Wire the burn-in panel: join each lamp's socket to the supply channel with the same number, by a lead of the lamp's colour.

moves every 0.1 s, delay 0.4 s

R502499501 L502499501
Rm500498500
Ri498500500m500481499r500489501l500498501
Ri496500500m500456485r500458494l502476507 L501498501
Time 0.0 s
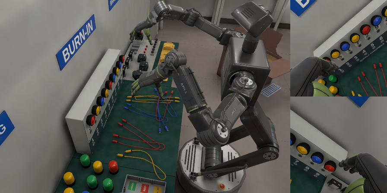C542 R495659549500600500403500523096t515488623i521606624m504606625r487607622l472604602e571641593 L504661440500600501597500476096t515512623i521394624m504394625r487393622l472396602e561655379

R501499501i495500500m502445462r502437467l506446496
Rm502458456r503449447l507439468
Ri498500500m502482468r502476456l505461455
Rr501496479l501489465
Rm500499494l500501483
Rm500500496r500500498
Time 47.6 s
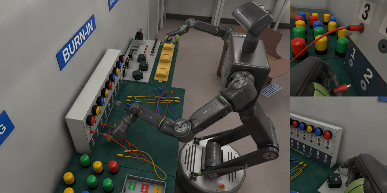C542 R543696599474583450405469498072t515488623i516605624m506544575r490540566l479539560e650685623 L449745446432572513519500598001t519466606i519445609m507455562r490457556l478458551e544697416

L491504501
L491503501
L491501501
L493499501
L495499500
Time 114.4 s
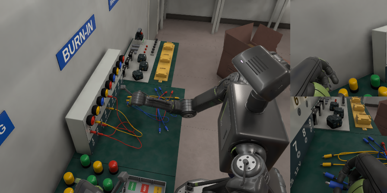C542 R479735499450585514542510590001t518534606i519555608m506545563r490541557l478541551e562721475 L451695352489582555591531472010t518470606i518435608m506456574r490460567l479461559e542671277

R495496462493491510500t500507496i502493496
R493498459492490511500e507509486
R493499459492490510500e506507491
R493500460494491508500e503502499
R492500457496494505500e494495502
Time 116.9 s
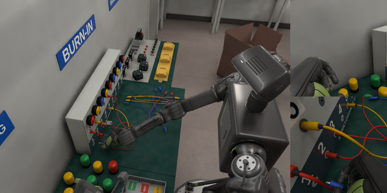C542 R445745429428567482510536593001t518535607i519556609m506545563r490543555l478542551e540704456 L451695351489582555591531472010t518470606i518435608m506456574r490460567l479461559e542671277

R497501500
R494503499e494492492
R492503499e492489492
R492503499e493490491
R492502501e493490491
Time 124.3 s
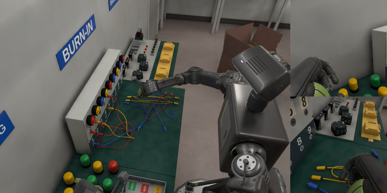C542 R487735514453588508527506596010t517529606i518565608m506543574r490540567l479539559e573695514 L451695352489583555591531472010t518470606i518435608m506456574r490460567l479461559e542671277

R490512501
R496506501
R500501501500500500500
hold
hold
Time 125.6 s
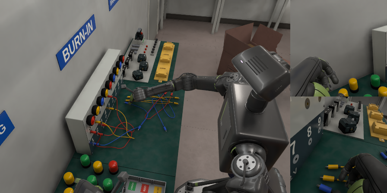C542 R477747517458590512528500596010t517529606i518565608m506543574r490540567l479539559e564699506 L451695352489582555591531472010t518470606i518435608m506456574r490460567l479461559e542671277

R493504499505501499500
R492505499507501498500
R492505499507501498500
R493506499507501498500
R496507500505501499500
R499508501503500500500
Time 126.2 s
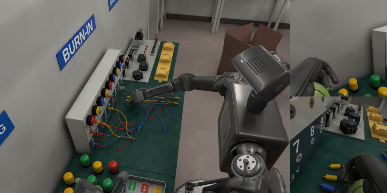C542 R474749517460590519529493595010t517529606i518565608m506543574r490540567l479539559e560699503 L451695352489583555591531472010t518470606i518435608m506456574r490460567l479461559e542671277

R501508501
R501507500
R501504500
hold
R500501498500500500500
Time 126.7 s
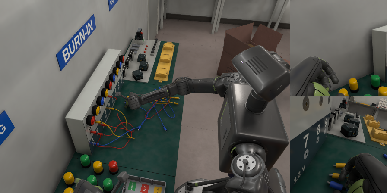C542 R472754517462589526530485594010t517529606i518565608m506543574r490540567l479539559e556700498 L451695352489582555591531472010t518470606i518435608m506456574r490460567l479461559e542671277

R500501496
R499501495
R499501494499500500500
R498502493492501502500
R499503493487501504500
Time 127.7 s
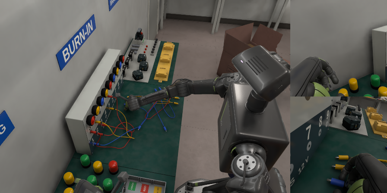C542 R471756513459590517531497595008t518531606i518565608m506543574r490540567l479539559e556702497 L451695352489582555591531472010t518470606i518435608m506456574r490460567l479461559e542671277

R502499505
hold
R502500503
hold
hold
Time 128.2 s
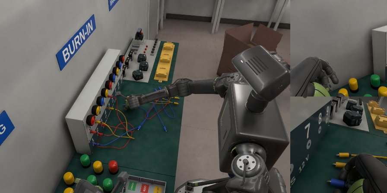C542 R471756513459590515531498595010t518529607i518565608m506543574r490540567l479539559e557701497 L451695351489582555591531473010t518470606i518435608m506456574r490460567l479461559e542671277

R501502502t500505500i501495500
Rt500506499
R502502503500500500500i501495500
R502502503i500495500
Ri500495500
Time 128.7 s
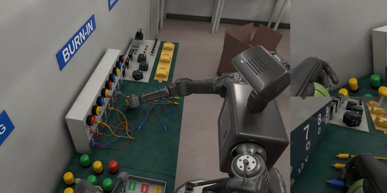C542 R471755513459590515531498595011t517528607i518565608m506543574r490540567l479539559e557701498 L451695351489582555591531473010t518470606i518435608m506456574r490460567l479461559e542671277

Rt499501501i499500500
Rt499499500i500499499r500500499
Rt500503498i501496497m500500498r500500497l500500498
Rt500505497i501493496m500500497
Rm500500497r500500497l501500497
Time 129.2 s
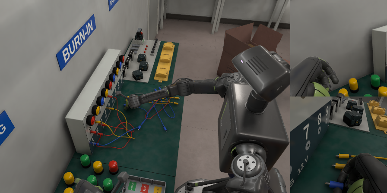C542 R471756514459590515531499595002t518533606i518558608m506543574r490540567l479539559e557702498 L451695352489582555591531472010t518470606i518435608m506456574r490460567l479461559e542671277

Rt500506498i501493498m500500497r500500497
R502499501t500508497i502491497m500500497r500500497l501501498
R503495501t501513493i503487493m500500497r500500497l500500498
R505489500t501515491i503486491m500500497r500500497l500500498
R509480499500500501500t500513493i502488493m500500497l500500498e507493513
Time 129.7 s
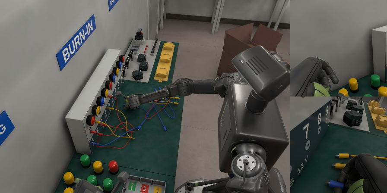C542 R471756514459590515531499595001t519534605i519557607m507543571r490540563l479540557e557702498 L451695352489582555591531472010t518470606i518435608m506456574r490460567l479461559e542671277

R514473498t499508497i501492497m500500497r500501497l500501498e510491517
R517468497498499502500t500509496i502492496m500500497l500501498e513491518
R517468495496499503500t501510495i502490495e515492518
R515470493496499504500t501512493i502488493m500501498r499501499l500501499e513493515
R512472489496499504500t501514492i501487492r499501499l500501499e509494511
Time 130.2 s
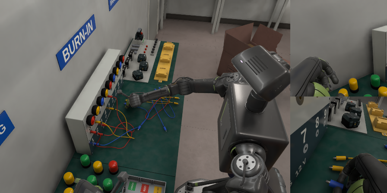C542 R474750513458590515531499595000t519535606i519556607m507544566r490540559l479540553e560699503 L451695352489583555591531472010t518470606i518435608m506456574r490460567l479461559e542671277

R508476485496499504500t501516491i501486491m500501499
R505479481496499504500t502515491r500501499
R501483477496498503500t502513492i500488493
R497486473495498504500t502508495i501493496m500501499r500501499l500500499
R493490468495498505500t501508496r500501499
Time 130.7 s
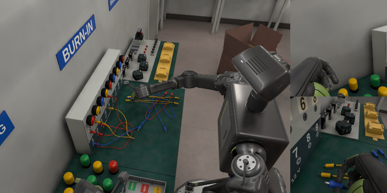C542 R481733507452587508529507595000t517535606i521555608m507545563r490542557l478542551e566696510 L451695352489582555591531472010t518470606i518435608m506456574r490460567l479461559e542671277

R490493464495498505500
R488494458494498505500e483505482
R486494453493497506500e481504480
R485494453493497506500e482505478
R484494456493497506500e483506477
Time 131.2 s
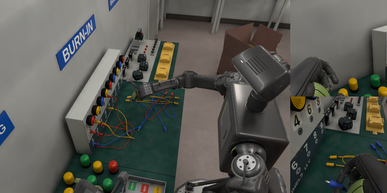C542 R478727491445584499525517595001t518534606i519556608m507546562r490543555l478542550e562698506 L451695352489583555591531472010t518470606i518435608m506456574r490460567l479461559e542671277

R483494463493497506500e485503479
R482494470494497505500
R480494478496498504500
R478494485497498503500
R477494493498499502500
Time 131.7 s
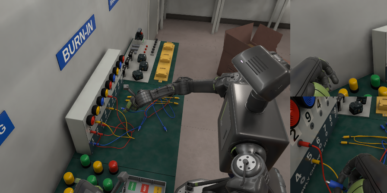C542 R469724467437576486517532593001t518534606i519556608m507546562r490543555l478542550e553700494 L451695352489582555591531472010t518470606i518435608m506456574r490460567l479461559e542671277

R476493499
R480495502499500500500
R486496503
R494498502
R499498501500500501500
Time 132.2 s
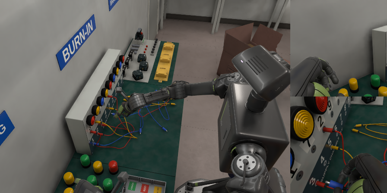C542 R456721460434573481513537592001t518534606i519556608m507546562r490543555l478542550e545698486 L451695352489582555591531472010t518470606i518435608m506456574r490460567l479461559e542671277

hold
hold
hold
hold
R502499502
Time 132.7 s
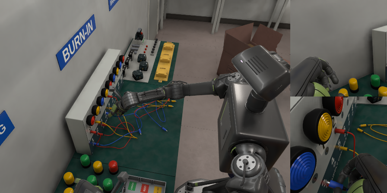C542 R452720460434572480513537592001t518534606i519556608m507546562r490543555l478542550e543696484 L451695352489582555591531472010t518470606i518435608m506456574r490460567l479461559e542671277

hold
hold
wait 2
R497500501
R493502501
R491503501
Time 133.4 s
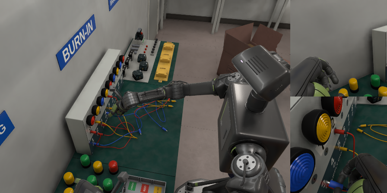C542 R452720461434572480513537592001t518534606i519556608m507546562r490543555l478542550e544696484 L451695352489582555591531472010t518470606i518435608m506456574r490460567l479461559e542671277

R491503501e494494496
R492502502
R493500503
R494499502
R495499501
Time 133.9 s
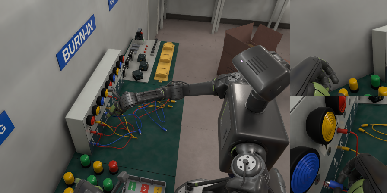C542 R449722461434572480513537592001t518534606i519556608m507546562r490543555l478542550e542695483 L451695352489582555591531472010t518470606i518435608m506456574r490460567l479461559e542671277

R496499501
R497498502t502509495m500499501l500500501
R497495501t502511494i502490495
R498493501t502512493i502488493
R499491501t503514492i503487492
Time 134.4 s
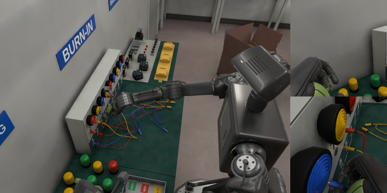C542 R445723462434572480513537592001t518535606i519556608m507546562r490543555l478542550e540694481 L451695352489582555591531472010t518470606i518435608m506456574r490460567l479461559e542671277

R498490501t504515492i502485491l501500500
Rt504517491i500483489
Ri503484489
R499496500t504516490
hold
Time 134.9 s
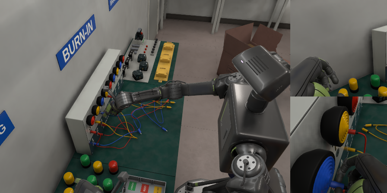C542 R445721462434573480513537592000t516535606i520556609m507545563r490543555l478542551e540693481 L451695352489583555591531472010t518470606i518435608m506456574r490460567l479461559e542671277

hold
R498494499t505519488i504481486
R498493498t506524483i506476481
R495492497t506525482i506476480
R493493498i506475480
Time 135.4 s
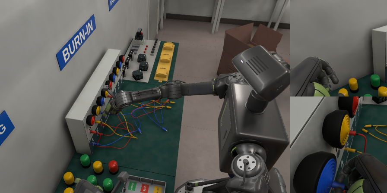C542 R445720462434573480514537592000t517536606i519557609m507545563r490543555l478542551e540692480 L451695352489582555591531472010t518470606i518435608m506456574r490460567l479461559e542671277

R491493497
R490492497
R489492496t504523483i506474479
R489492495t504524483i507472478
hold
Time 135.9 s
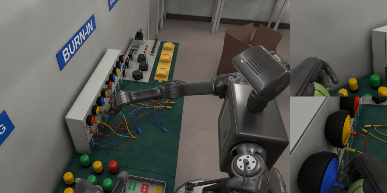C542 R444720461435573481514537592000t517537605i518558609m507545563r490543555l478542551e538691479 L451695352489582555591531472010t518470606i518435608m506456574r490460567l479461559e542671277

hold
hold
R497496499500499501500i507472479
R501498501500500500500t505515490i505477484m500500502r500499502l500499501
R501499501t503502499i502492494m500499507r500498506l501499503
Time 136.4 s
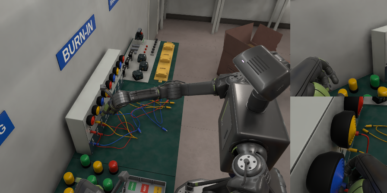C542 R442719461435573481515537592000t515539604i518560610m507545563r490543555l478542551e537690477 L451695352489583555591531472010t518470606i518435608m506456574r490460567l479461559e542671277

R501498500t502492502i500503498m500499507r500498509l501497506
R505495498t501490503i499506499m500500506l501498507
R511493497t501490503i499506499m500500506
R520491497t500496500i499504499r500500502
R527490496500499500500l500500501
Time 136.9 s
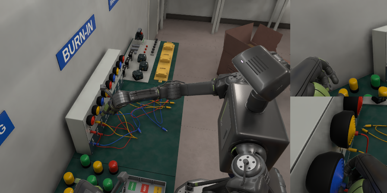C542 R442720461435574481516537591000t517537605i518560608m507544569r490541561l479540554e538691478 L451695351489582555591531473010t518470606i518435608m506456574r490460567l479461559e542671277

R527492497501495499500t500501499i500499500l500500501e510505516
R524494497501491499500e510503518
R520497497501488499500e511503518
R519498497502486498500
R519498498502484498500
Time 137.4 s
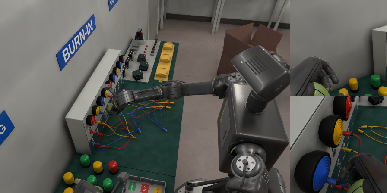C542 R452716459435574480512537592011t518529606i517566607m507544574r490541566l479539559e542694484 L451695351489582555591531473010t518470606i518435608m506456574r490460567l479461559e542671277

R519499498502482499500
R519500499503482499500
R518500500503482499500
R518502501503482499500
R518502501502482499500
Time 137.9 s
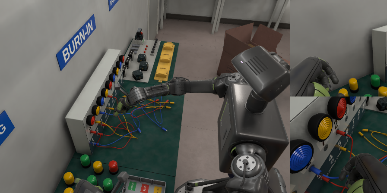C542 R463715457445576466488533594010t518529606i518565607m507544574r490541566l479539560e549695494 L451695352489582555591531472010t518470606i518435608m506456574r490460567l479461559e542671277

R518502502502482499500e519496520
R518503503503482500500e519495520
R518503503503481500500e520496519
R518504503503481500500e520497517
R517504504502482501500e520495516
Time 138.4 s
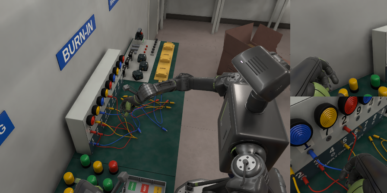C542 R473716456460579454458529586010t518529606i518565607m507544574r490541566l479539560e559695504 L451695352489582555591531472010t518470606i518435608m506456574r490460567l479461559e542671277

R517505504502483501500
R518505504503482501500
R517505504503482501500
R517505505502482501500
R517505504502482501500
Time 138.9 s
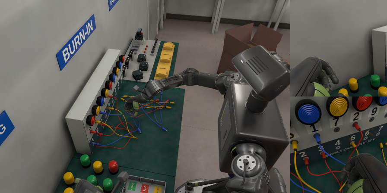C542 R481719457474581448433524570010t518529606i518565607m507544574r490541566l479539560e570693514 L451695352489582555591531472010t518470606i518435608m506456574r490460567l479461559e542671277

R517505504502482502500
R516505504502482502500
R516505505502482502500
R517506505502482502500
R517506505502482502500
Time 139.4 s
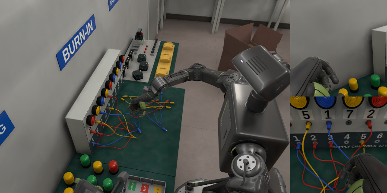C542 R491722459491583446413519545010t518529606i518565607m507544574r490541566l479539560e580690520 L451695352489582555591531472010t518470606i518435608m506456574r490460567l479461559e542671277

R516505504502482502500
R516505503502481502500
R517506504501481502500
R517506504501482503500
R517505504501482503500
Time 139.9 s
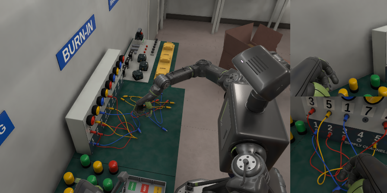C542 R501726462506586449402514511010t518529606i518565607m507544574r490541566l479539560e588686524 L451695352489582555591531472010t518470606i518435608m506456574r490460567l479461559e542671277

R517505503501482503500
R516506503501482503500
R516506503500481503500
R516507504500481503500
R516508504500482503500
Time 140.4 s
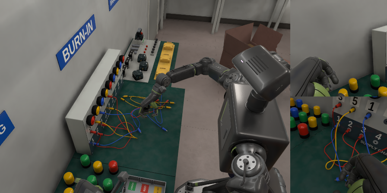C542 R509729463518587454402510481010t518529606i518565607m507544574r490541566l479539560e592684525 L451695352489582555591531472010t518470606i518435608m506456574r490460567l479461559e542671277

R515508503500482503500
R514509503500481502500
R513510503500482502500
R513512502500484503500
R512514502500486502500e497504498
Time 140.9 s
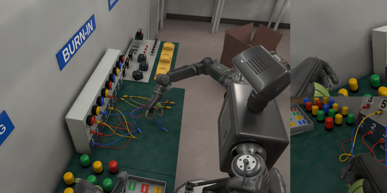C542 R517733465527589462414504450010t518529606i518565607m507544574r490541566l479539560e594685525 L451695352489583555591531472010t518470606i518435608m506456574r490460567l479461559e542671277

R509517502499489501500e496506497
R506519501499492501500e497507497
R505518500
R502514501
R501507501
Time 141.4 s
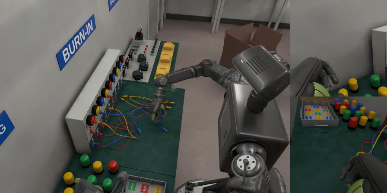C542 R524740467533590471432501426010t518529606i518565607m507544574r490541566l479539560e593688524 L451695352489583555591531472010t518470606i518435608m506456574r490460567l479461559e542671277

R501502500
hold
hold
hold
hold
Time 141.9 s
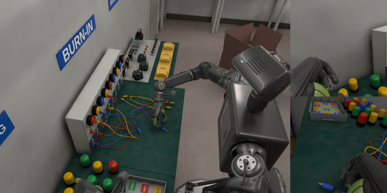C542 R525747467534590472436500423010t518529606i518565607m507544574r490541566l479539560e592690523 L451695352489583555591531472010t518470606i518435608m506456574r490460567l479461559e542671277

hold
R500499499
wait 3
R503502498
R506505496500499501500
R507508494
R506509495
R505510495
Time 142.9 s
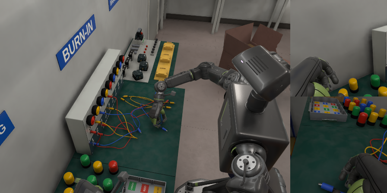C542 R525747467534590472436500423010t518529606i518565607m507544574r490541566l479539560e592691523 L451695352489583555591531472010t518470606i518435608m506456574r490460567l479461559e542671277

R504511497
R502510499
R501508500
R501504500
hold
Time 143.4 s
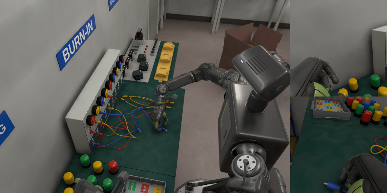C542 R528753464534590472437500423010t518529606i518565607m507544574r490541566l479539560e593693522 L451695352489583555591531472010t518470606i518435608m506456574r490460567l479461559e542671277

Rt499502500i500498500m500500499
Rt500505498i501495498m500500497r500500498l500500498
Rt500508497i501492497r500500497l501500497
Rt500507497m500500497
Rt501505499i501496499m500500497r500500497l501501497
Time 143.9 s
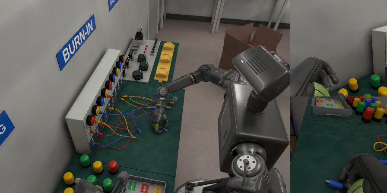C542 R528755464533590472436500423010t518529606i518565607m507544574r490541566l479539560e593694522 L451695352489582555591531472010t518470606i518435608m506456574r490460567l479461559e542671277

Rt500502500i500499500m500500497r500500497
Rt500500501i500500501m500500497l500500498
Ri500499501m500500497r500500497l500500498
Rt500501500m500500497
Rt500502500i500498500m500501498r500501498
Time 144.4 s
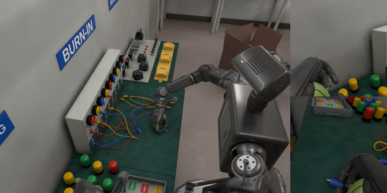C542 R528756464533590472436500423000t518536604i519559606m507544569r490541561l479540555e593694522 L451695352489583555591531472010t518470606i518435608m506456574r490460567l479461559e542671277

Ri500498500l500501499
hold
Rt500503499i500497499m500500499r499501499
Rt500504499i501496499l500501499
Rt500505499i501495498m500500498r500501498
